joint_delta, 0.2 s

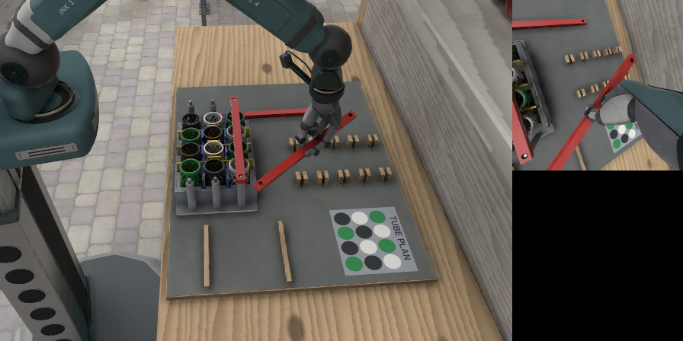R joints 20 40 85 52 -40, 561 -197 167, -52 -22 -82, 79 25 -56, 0, tips 34 55 116, 21 42 64, 5 51 121. Torso joints 719. Base. Camera 262 -868 843, 20 67 -71, 96 -26 2

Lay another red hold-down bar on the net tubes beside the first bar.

R478467557469432500t497500500i500499501m500500500 B500500500
